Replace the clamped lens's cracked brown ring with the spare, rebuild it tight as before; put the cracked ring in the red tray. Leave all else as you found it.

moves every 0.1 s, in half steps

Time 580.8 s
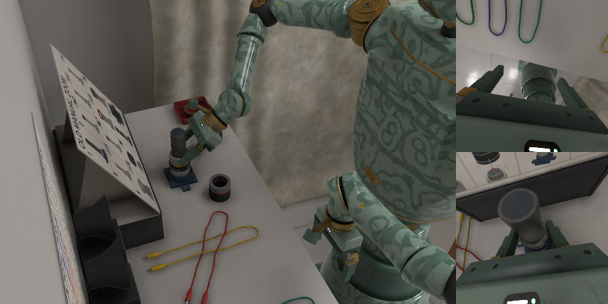C543 R466752513428564472464500593057e527677586 L560746426500600500460500592110e598682365

hold
hold
R501498502500500500523
hold
R502498499
hold
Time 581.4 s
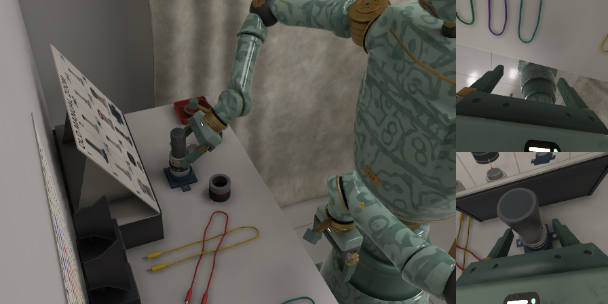C543 R467752514428564472464500593080e527677586 L560746426500600500460500592110e598682365

R506498501
R515494506
R533488513
R553480520
R562480518501508494500e517484525
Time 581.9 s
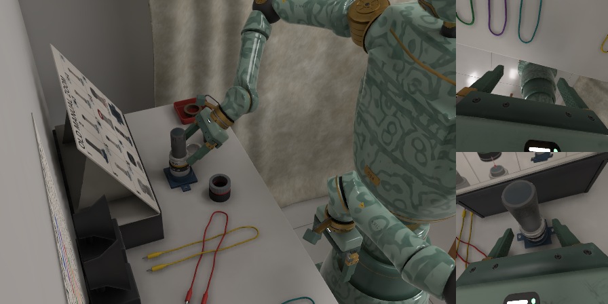C543 R473749516428564472464500593080e530676591 L560746426501600501460500592110e598682365

R556486510503520488500
R543494497506536478500
R532504483506552468500
R528508474502562460500
R529508468500566457500
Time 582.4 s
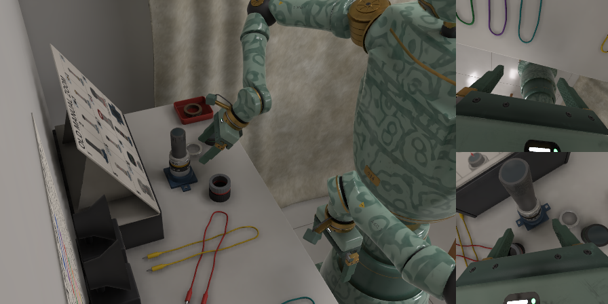C543 R484748515439580498500502600080e524677582 L560746426501600500460500592110e598682365

R530506467496566458500
R531506464491566459500e464494430
R531504461485566461500e474490442
R531504459479568463500
R530502457475566467500
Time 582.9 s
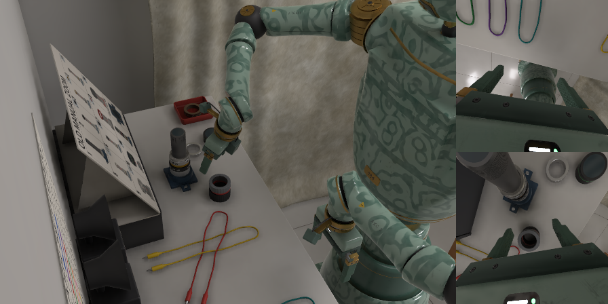C543 R492750505477596514557501582080e516676566 L560746426500600500460500592110e598682365

R528504458473562471500
R522502463475552477500
R515500473481538485500
R508500484488522491500
hold
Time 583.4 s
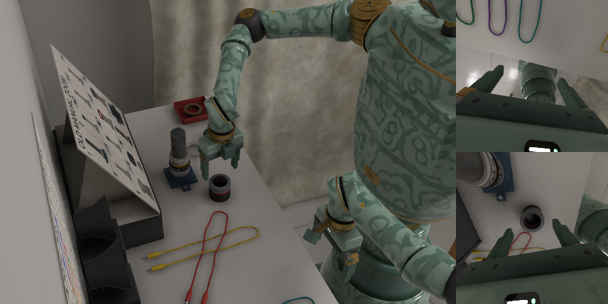C543 R497751497499600501585500553080e516678565 L560746426500600500460500592110e598682365

hold
hold
R500508500
R500518500
R501534502
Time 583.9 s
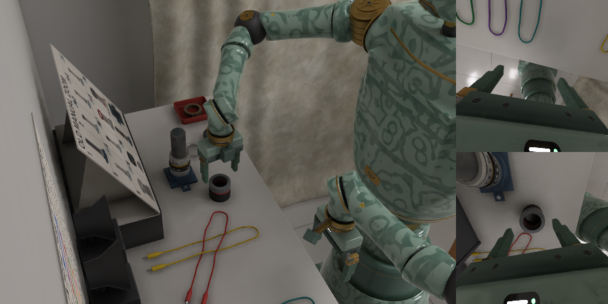C543 R497754497500600500586500551080e516679564 L560746426500600500460500592110e598682365

R503544500
R502548499
R500546500
R500544500
R500540500
